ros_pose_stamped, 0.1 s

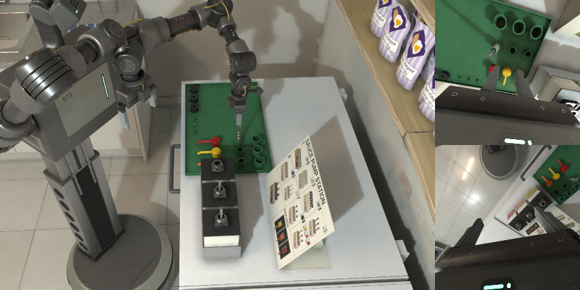R 313 48 543, 0 0 -100, 0 100 0, 110. L 391 502 205, 1 0 -100, 62 -79 1, 34. Base. Camera 1050 -587 1434, -39 55 -74, 82 58 0
right_pose: {position: {x: 0.3126, y: 0.0478, z: 0.5425}, orientation: {x: 0.000, y: 1.000, z: 0.000, w: 0.000}}
right_gripper: {position: 0.1100}
left_pose: {position: {x: 0.3908, y: 0.5019, z: 0.2053}, orientation: {x: 0.945, y: 0.327, z: 0.004, w: 0.001}}
left_gripper: {position: 0.0342}
base: {forward: 0.0000, left: 0.0000, turn_left: 0.000}

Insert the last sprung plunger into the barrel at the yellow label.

right_pose: {position: {x: 0.3131, y: 0.0483, z: 0.5424}, orientation: {x: 0.000, y: 1.000, z: 0.000, w: 0.000}}
left_pose: {position: {x: 0.3759, y: 0.5383, z: 0.1945}, orientation: {x: 0.945, y: 0.328, z: 0.005, w: 0.000}}
base: {forward: 0.0000, left: 0.0000, turn_left: 0.001}
